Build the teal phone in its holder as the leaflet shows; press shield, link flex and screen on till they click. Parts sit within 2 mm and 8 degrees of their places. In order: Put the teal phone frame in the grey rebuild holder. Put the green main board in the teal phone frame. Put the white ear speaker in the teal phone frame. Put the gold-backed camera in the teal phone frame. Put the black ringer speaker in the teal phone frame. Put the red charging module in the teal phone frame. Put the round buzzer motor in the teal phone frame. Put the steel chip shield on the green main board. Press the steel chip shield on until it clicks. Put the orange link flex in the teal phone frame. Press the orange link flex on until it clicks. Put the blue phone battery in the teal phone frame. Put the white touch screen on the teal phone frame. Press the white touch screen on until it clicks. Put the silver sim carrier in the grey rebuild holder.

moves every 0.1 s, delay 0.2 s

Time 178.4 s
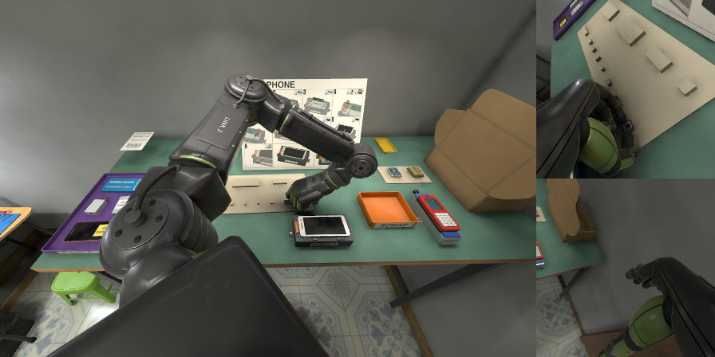C546 R619516241500600501578499563096t515488623i521606624m504606625r487607622l472604602e586499157 L527621336500600500600500496005t517467607i518438608m506456574r490460566l478461560e487547352 E552546

Lt500499500i501505500
Lt500502499i500501499
Lt501499498i500502498m500500499r500500498l500500498
Lt501497498i500503498m500500497r500500497l501500497
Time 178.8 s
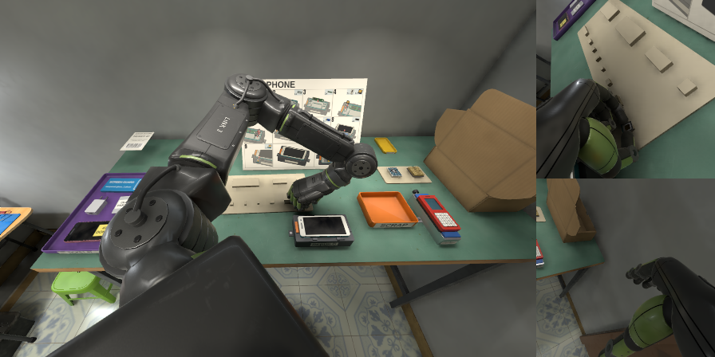C546 R619516241500600501578499563096t515488623i521606624m504606625r487607622l472604602e586499157 L527621336500600500600500496003t517467607i519443608m506456574r490460566l478461560e487547352 E552546

Lr500500497
Lt500497499m500500497r500500497l501499497
L499500499t500497499m500500497r500500497
Li501503500m500500497r500500497l500500498
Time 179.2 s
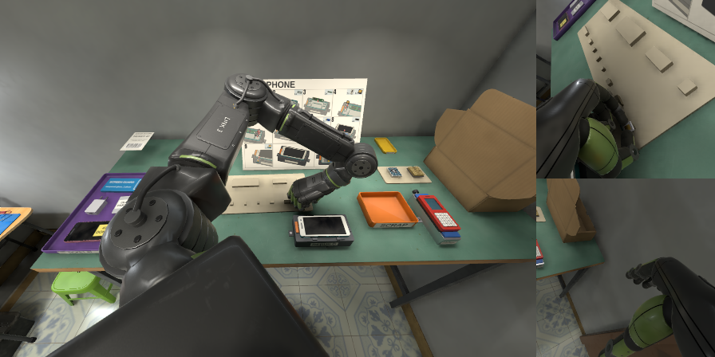C546 R619516241500600501578499563096t515488623i521606624m504606625r487607622l472604602e586499157 L527621336500600501600500496001t518466606i519444607m506456571r490460563l479461557e487546352 E552546

Lm500500497r500500497l500500498
Lm500500497r500499498
L500499500t500498499i500503498m500500497r500499498l500499498
L500497500
